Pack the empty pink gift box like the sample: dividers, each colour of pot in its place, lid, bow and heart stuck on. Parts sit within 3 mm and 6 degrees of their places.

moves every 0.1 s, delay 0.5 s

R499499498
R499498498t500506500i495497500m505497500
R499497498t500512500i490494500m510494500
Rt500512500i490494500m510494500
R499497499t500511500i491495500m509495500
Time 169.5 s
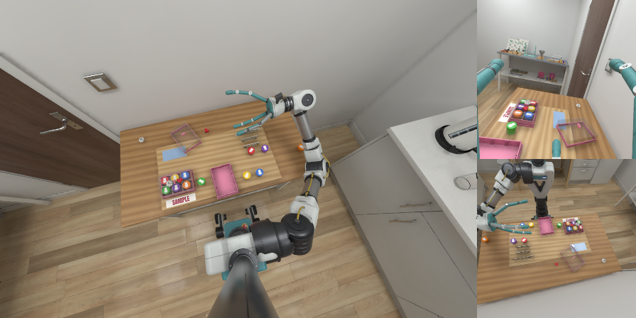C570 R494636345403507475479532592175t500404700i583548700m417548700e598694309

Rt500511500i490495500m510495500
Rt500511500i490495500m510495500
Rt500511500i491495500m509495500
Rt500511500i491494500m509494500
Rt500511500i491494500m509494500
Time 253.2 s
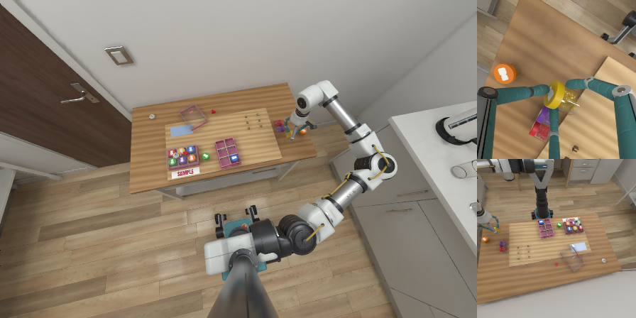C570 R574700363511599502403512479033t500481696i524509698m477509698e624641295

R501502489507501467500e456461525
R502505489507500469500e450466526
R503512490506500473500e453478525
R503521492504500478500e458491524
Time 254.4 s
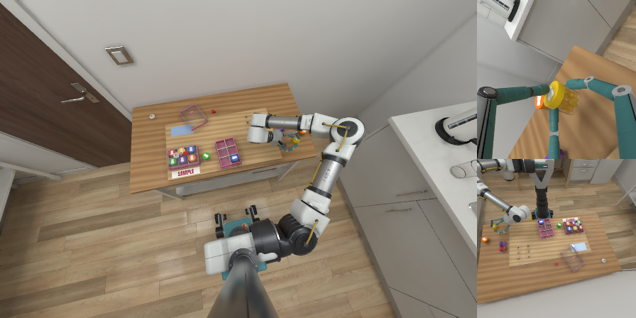C570 R581706356585549518452587490033t500481696i524509698m477509698e591624319

hold
R498501499500499500500
R498503499
R498505499
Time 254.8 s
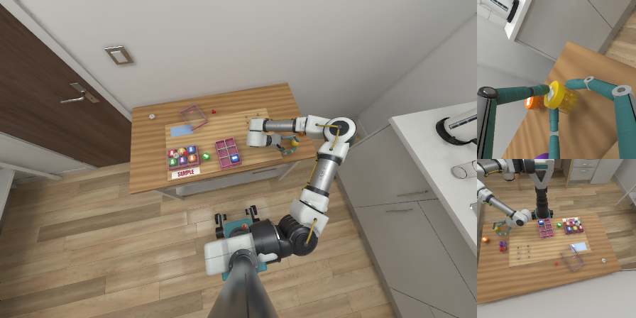C570 R582711355586547518454588491033t500481696i524509698m477509698e589627320

R499505499500500499500
R499504499
R500503498
R499502498
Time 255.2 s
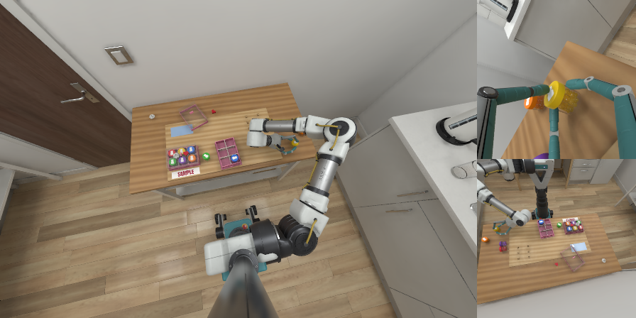C570 R582712355586547518453588491033t500481696i524509698m477509698e589627320

hold
R499500499
hold
hold
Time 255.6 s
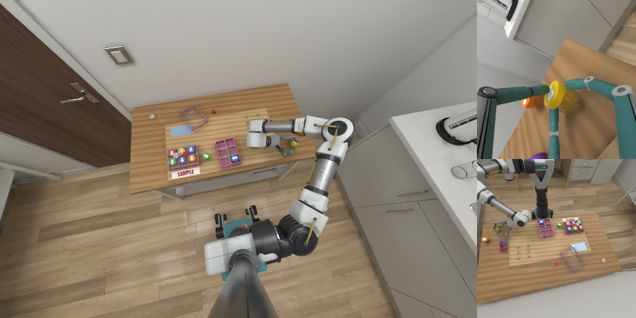C570 R581714355586547518454588490033t500481696i524509698m477509698e588628321

Rt500499501i489498498m511498498
Rt500493502i496502500m504503499
Rt500486503i503507501m496507501
Rt500485502i506508501m493509501
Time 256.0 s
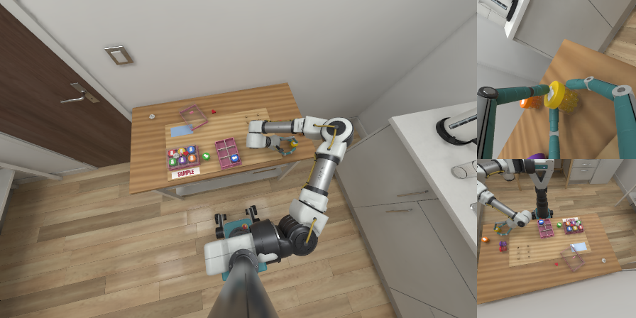C570 R581715355587547518454588490033t500481696i524509698m477509698e588628321

Ri506507501m493507501
hold
Ri501501500m499501500
hold
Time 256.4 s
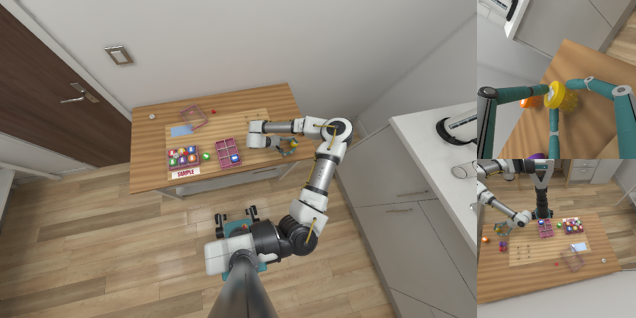C570 R581715355586547518454588490034t500480697i524509698m477509699e588628321

hold
Rm500499500
hold
hold
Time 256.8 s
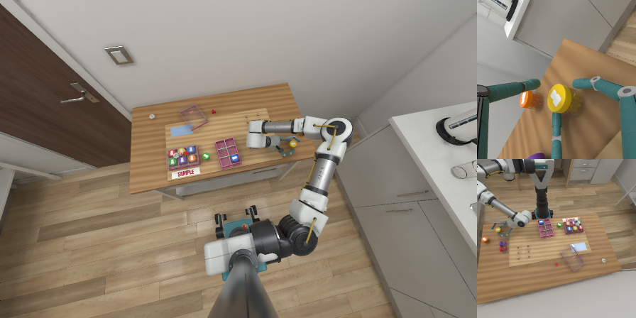C570 R581715355586547518454588490058t500465699i531518700m469518700e588628321

R496493498
R493486497
R488478496499499501500
R485473495498498502500
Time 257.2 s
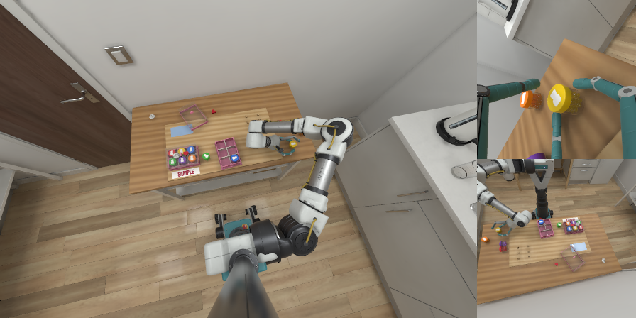C570 R581715355586547518454588490058t500464699i530518700m469518700e588628321

R485472494493495505500
R487474494488491509500
R489477493481485514500e530480476
R491479492478480517500e539484470
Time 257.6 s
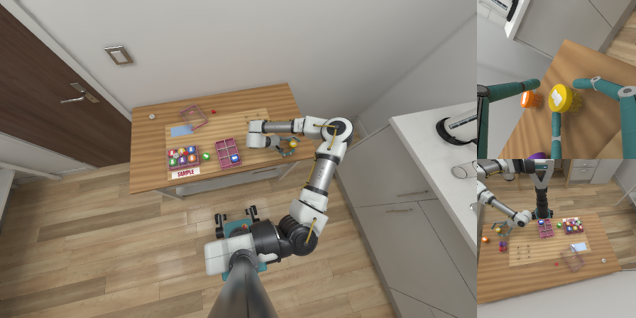C570 R581713355586547518454588490058t500464699i530518700m469518700e588628321

R491480492476476519500
R492482492477473519500
R495485493478471520500
R499488493480470520500
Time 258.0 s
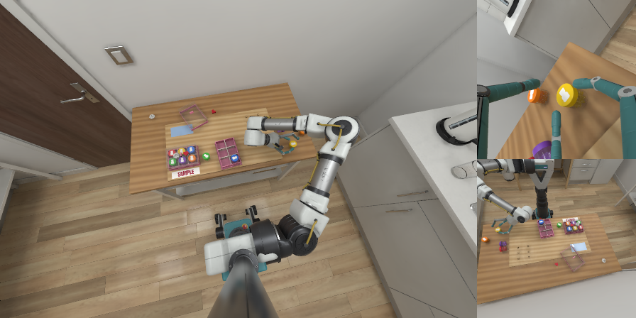C570 R576706354583552519451585483058t500464699i530518700m469518700e590623319

R503492494482468519500
R506496495485467519500
R508499496487465519500
R510501496490465518500
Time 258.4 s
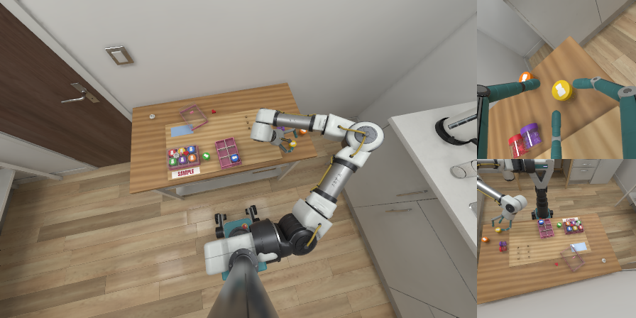C570 R573702353567571521444567452058t500464699i530518700m469518700e602619310

R510501496492468516500
R509501497495472514500
R507501497497478511500
R505501498499484508500
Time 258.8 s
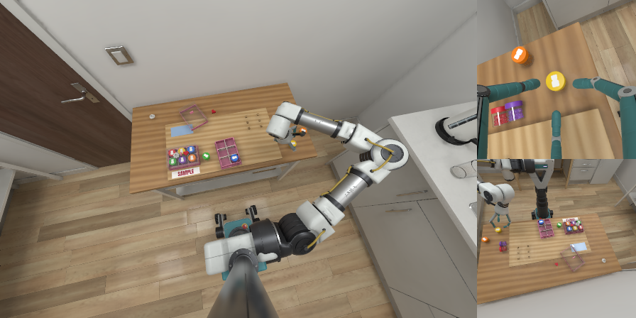C569 R571701351543588523453543423058t500464699i530518700m469518700e619624296

R502500498500490505500
hold
hold
hold
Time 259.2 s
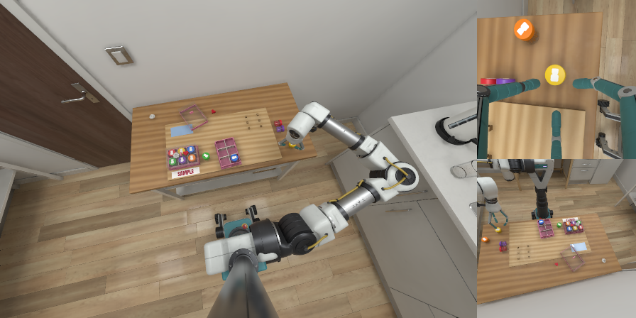C569 R572702351517596524477527407058t500464699i530518700m469518700e632636282

hold
R503502503496500501500t500502500i498498500m503499500
R507506507491500502500t500503500i496497499m504498499
R513511514485500504500t500507499i491494498m510495498e493491512
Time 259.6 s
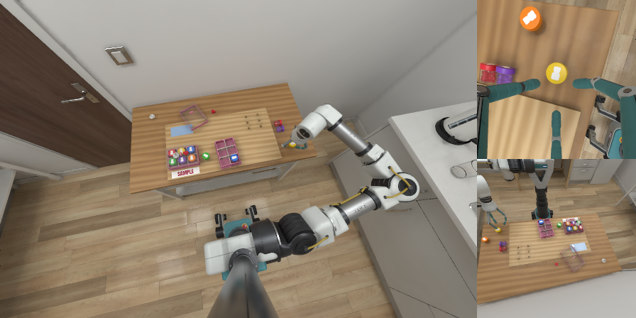C569 R573702350506597525489525404058t500464699i530518700m469518700e635642276

R516515518482500505500t500501500i499500500m501499500e490490518
R516518517483500504500e490494519
R512520513487500503500t500498501m496502501e492502517
R507520507492500502500
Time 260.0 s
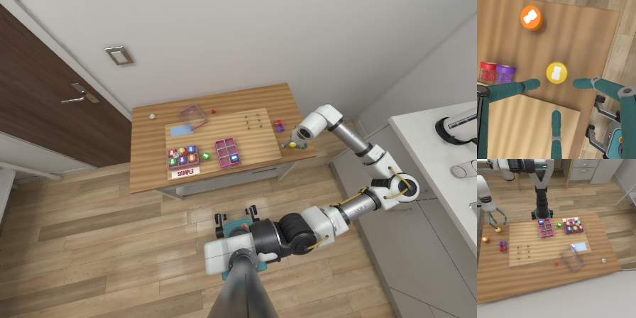C569 R573702350506597525489525404058t500464699i530518700m469518700e636642276

R503518502
R501512500
hold
hold
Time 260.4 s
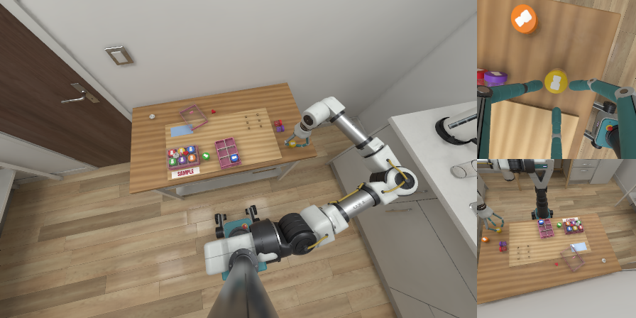C569 R577707354502600507489507401049t500468699i526515699m474515699e633639281

hold
R499499498
hold
Rt500503500i498498500m502499500
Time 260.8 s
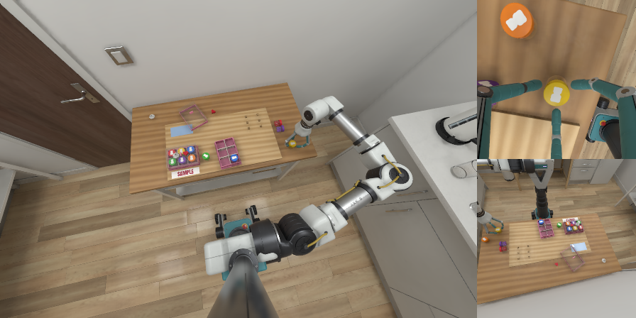C570 R579713356500600500489500401051t500468700i528516699m472516699e631640283

Rt500505500i496497500m504498500
Rt500505500
Rt500505500i496498500m504498500
Rt500505500i496498500m504498500
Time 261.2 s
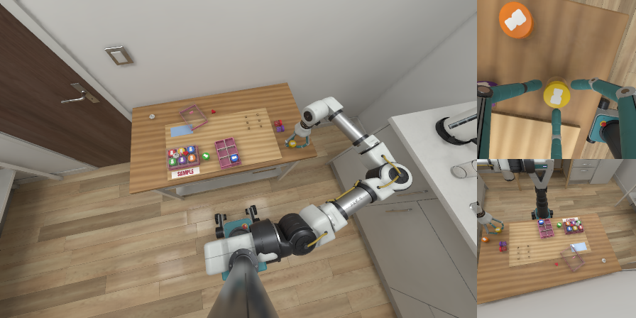C570 R579714356500600500489500401051t500468700i528516699m472516699e631641283

Rt500505500i496498500m504498500
Rt500501500i499499500m501499500
Rt500505498i494496498m506496498
Rt500509497i488493496m511493496
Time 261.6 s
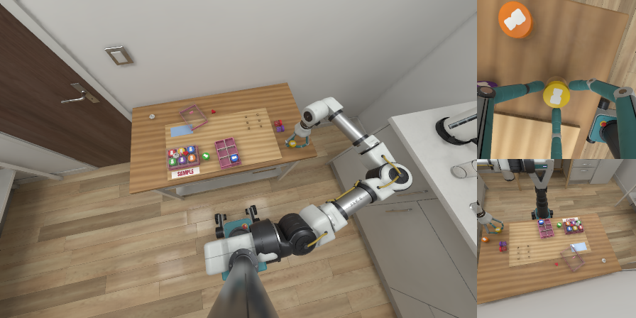C570 R579714356500600500489500401043t500472700i524514699m475514699e632641283

Rt500512496i486492495m514492495
hold
R499498498t500510497
R498492498i487491496
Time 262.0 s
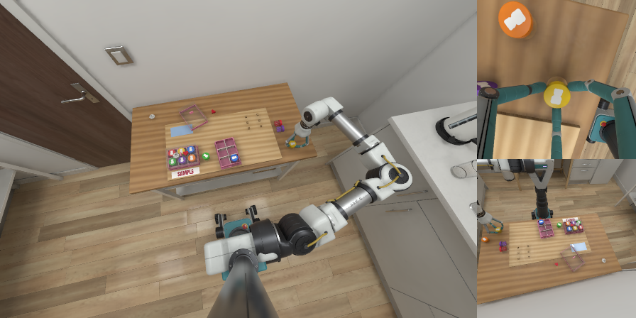C570 R579714356500600500489500401038t500475700i522513700m477513700e632641283

R497485498
R489475497502499500500
R479468496505499500500
R463467493509498500500
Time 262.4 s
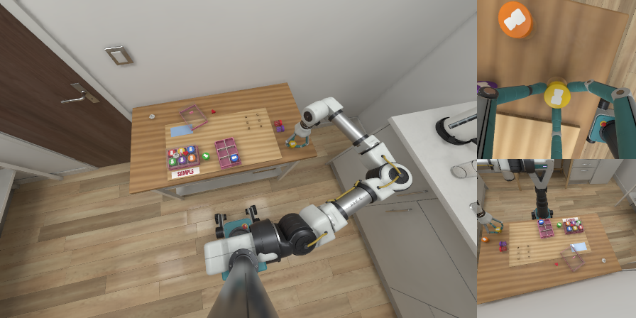C570 R579714356500600500489500401035t500477699i521513699m479513699e632641283

R448469490513498499500
R437474488515498500500e491482509
R431477487515498500500e488480514
R430481487514498501500e482477519
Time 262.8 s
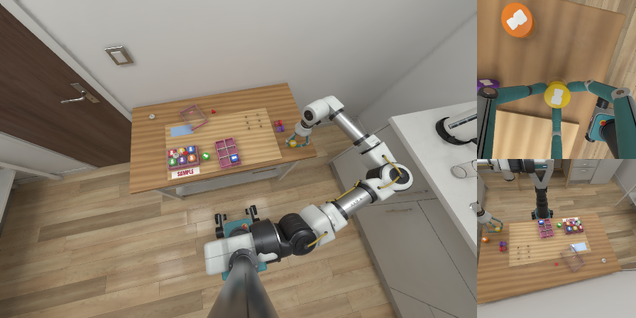C570 R578711355500600500489500401035t500477699i521512699m479513699e631640283

R429484487511497502500e478478524
R428488489508497503500i486492496e472475528
R428490490504497503500
R428494490500497503500
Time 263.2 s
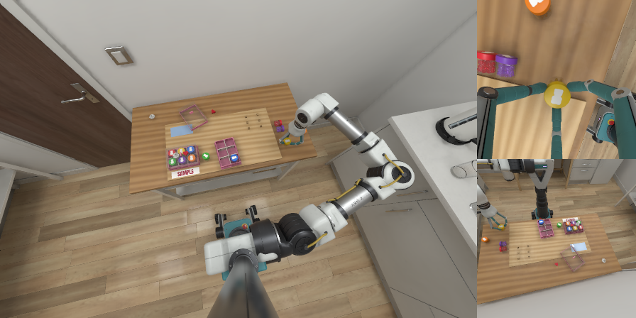C570 R567703354500600510491510401035t500477699i521512699m479513699e630636285

R427496490495497502500
R427499491492497501500e443480542
R426501492489497499500e437483543
R428502493488497498500e434486540
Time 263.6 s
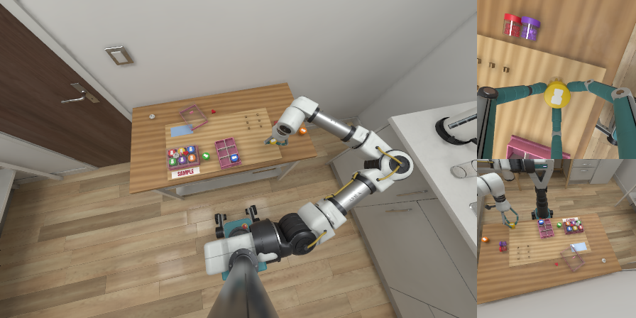C570 R543696352499597525493525403035t500477699i521512699m479513699e623628293

R431503493487497498500e433493537
R439503494487497498500e438498531
R448503495488498498500
R460503496491498499500
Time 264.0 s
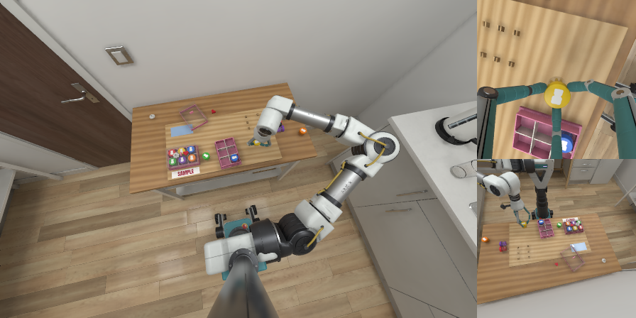C569 R521695349496597523496522403035t500477699i521513699m479513699e608620306

R471502497494499499500
R483501497
hold
hold
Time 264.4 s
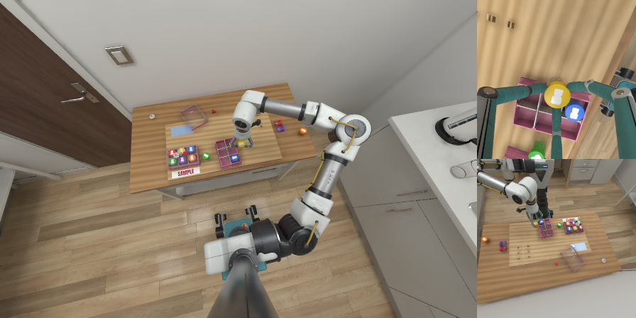C570 R502696346498599511499511401035t500477699i521513699m479513699e587616317

hold
hold
hold
hold
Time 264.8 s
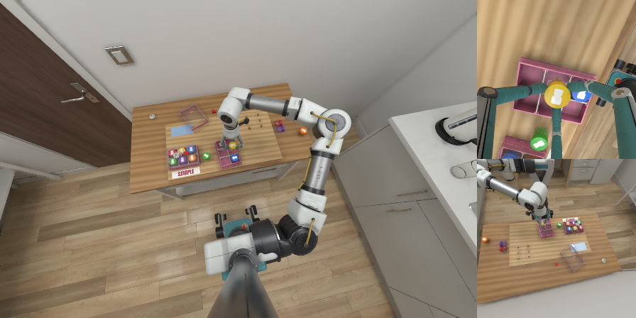C570 R490698345500600500501500400035t500477699i521513699m479513699e576616322

R500499499
hold
hold
R500504499
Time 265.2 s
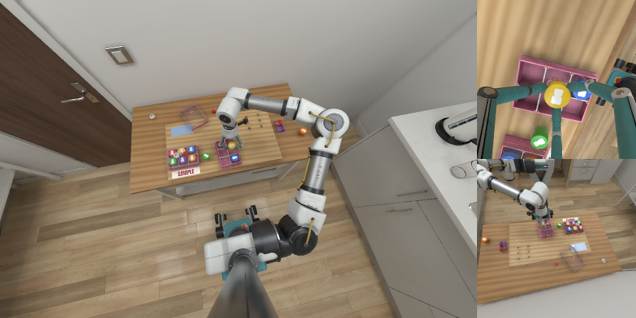C570 R489698344500600500501500400035t500477699i521513699m479513699e575616322

R500509500
R500516500t500509498m514493496
R499521500500501500500
R499525499
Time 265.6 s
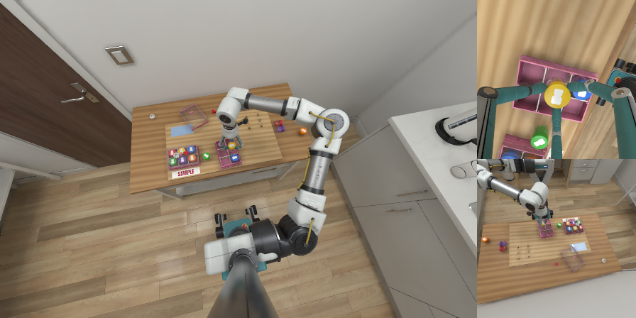C570 R489698344500600500501500400035t500477699i521513699m479513699e575617322

R499525499
R499522499
R499517499
R499510499
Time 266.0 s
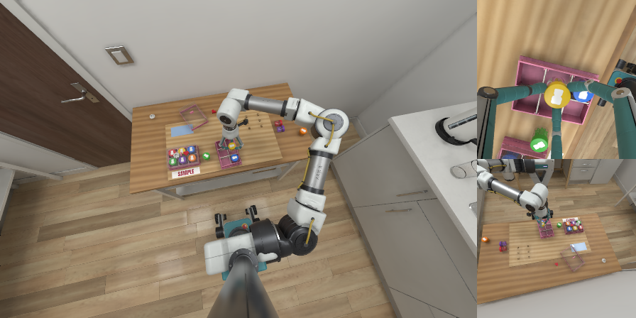C570 R490700345500600500501500400035t500477699i521513699m479513699e575618323

hold
Ri485492495
hold
hold
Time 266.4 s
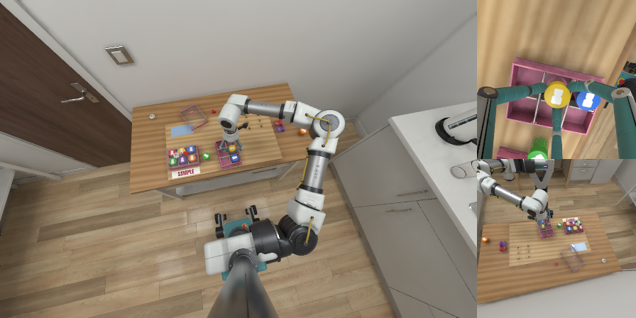C570 R490707345500600500500500400035t500477699i521512699m479513699e575621324

Rt500504499i493496498m507496498
Rt500501500i500500501m501500500
Rt500499500i501500500m499501500
Rt500498500i501501500m499501500
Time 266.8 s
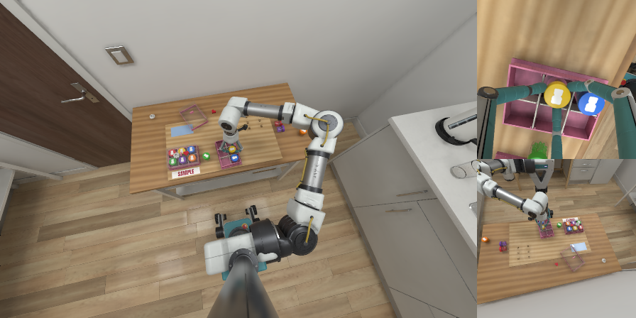C570 R489711345500600500500500400035t500477699i521512699m479513699e575623325

Rt500498500i501501500m498501500
Rt500497500i502501500m498501500
Rt500497500i503502500m497502500
Rt500496500m498501500
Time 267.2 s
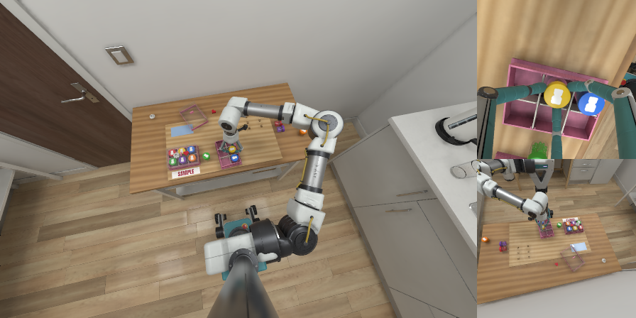C570 R489711345500600500500500400037t500476699i522513699m478513699e575623325

R500497499i502501500m498501500
R500493499t500498500
R500487499i501500500
R502481500501499500500
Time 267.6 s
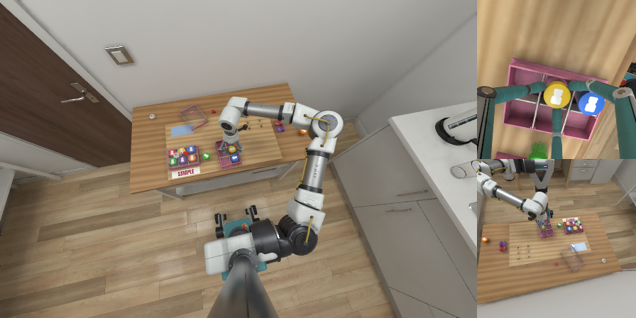C570 R489711345500600500500500400042t500473699i524514699m476514699e575623325

R507478503502499500500m499500500e509489493
R517481509506498501500
R529486515510497502500
R542493521514496503500
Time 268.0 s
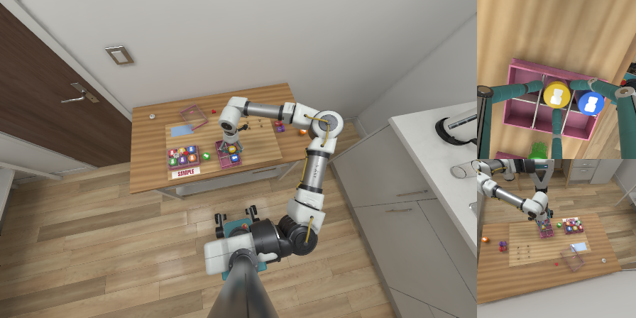C570 R490710345500600500500500400048t500469699i526516699m474516699e575622325

R552497526516495504500
R557499529516495503500
R559500532514495502500e559515471
R559500533511495501500e553516471
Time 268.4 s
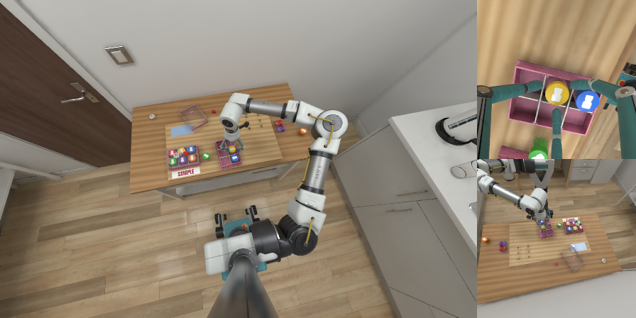C570 R492705346500600502501502400049t500469699i527515699m473516699e577619323

R559500534509495500500e546516472
R559500534506495499500
R559500534505495499500
R559500535503495498500
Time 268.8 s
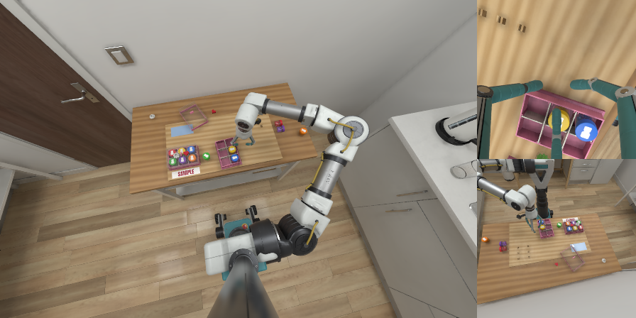C570 R506703355495598517505517402049t500469699i527515699m473516699e593620316

R560500535502495498500
R558499534501495497500e520513484
R555499532500495497500
R548499528500495498500
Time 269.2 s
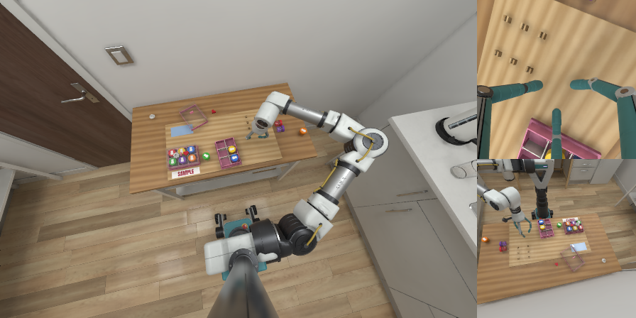C570 R524703367493596527510528404049t500469699i527515699m473516699e608625307

R540500523500496498500
R530500518
R521499512
R512498507
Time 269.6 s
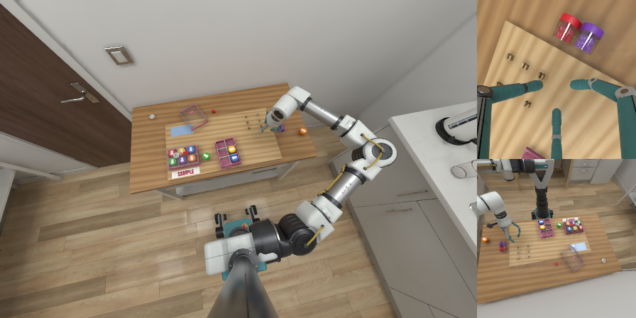C570 R542704378493595529516530406049t500469699i527515699m473516699e617630301

hold
hold
hold
hold
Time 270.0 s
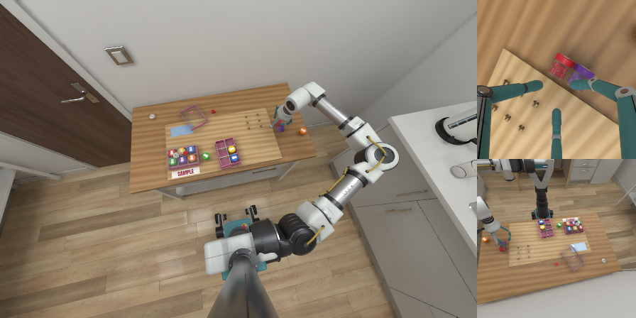C570 R555704386493596528521529407049t500469699i527515699m473516699e619633299

hold
R499498498500499500500
R498498498
hold
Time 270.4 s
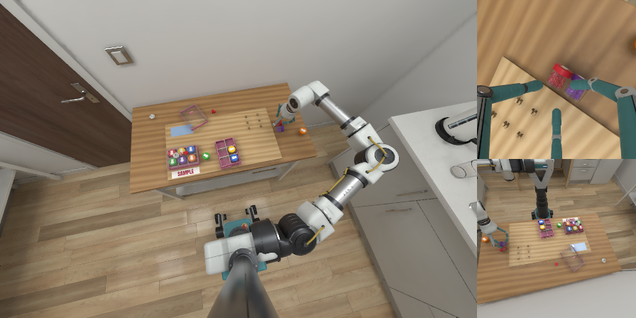C570 R559704389493596528521529407049t500469699i527515699m473516699e620634299

hold
hold
hold
R500501503t500496500i503502500m497501500
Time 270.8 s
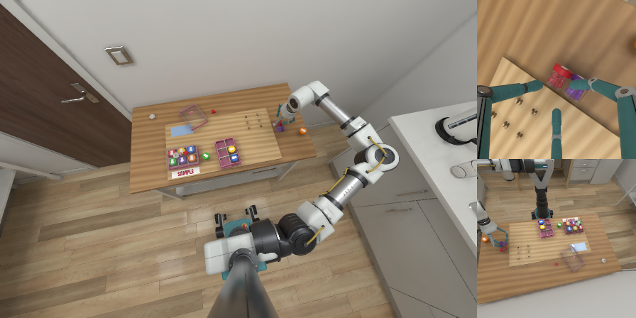C570 R559704389494596528521529407049t500469699i527515699m473516699e620634299

R502505508500501500500t500491500i507504500m493504500
R504513516
R504520520
R503526520500501500500
